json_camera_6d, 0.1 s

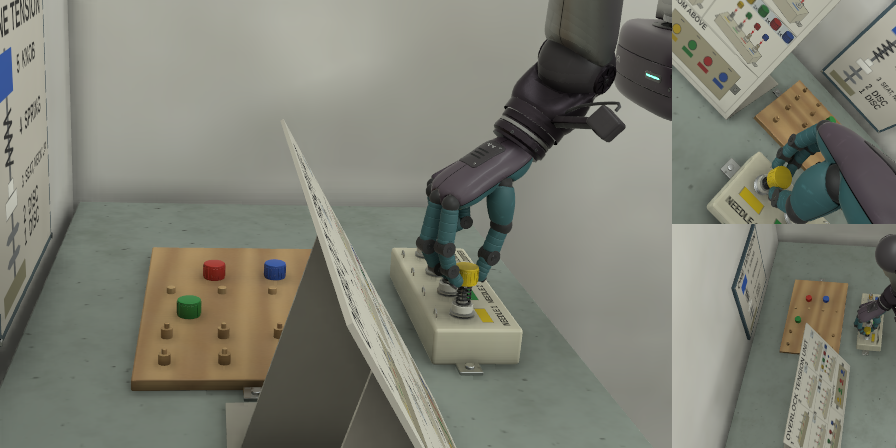R 132 48 1010, -4 95 31, -94 7 -34, 15, tips 14 31 124, 24 62 125, 5 60 124, -10 42 56, -22 42 51. Base. Camera 423, 5 -95 -30
{"arm": {"position": [0.132, 0.048, 1.010], "rotation": [0.343, 0.302, -0.890, -0.938, 0.065, -0.339], "gripper": 0.015, "thumb": [0.014, 0.031, 0.124], "index": [0.024, 0.062, 0.125], "middle": [0.005, 0.060, 0.124], "ring": [-0.010, 0.042, 0.056], "little": [-0.022, 0.042, 0.051]}, "base": [0.000, 0.000, 0.000]}

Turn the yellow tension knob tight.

{"arm": {"position": [0.133, 0.048, 1.009], "rotation": [-0.146, 0.297, -0.944, -0.988, -0.099, 0.121], "gripper": 0.000, "thumb": [0.018, 0.053, 0.116], "index": [0.023, 0.052, 0.122], "middle": [0.006, 0.052, 0.121], "ring": [-0.011, 0.043, 0.056], "little": [-0.022, 0.042, 0.051]}, "base": [0.000, 0.000, 0.000]}
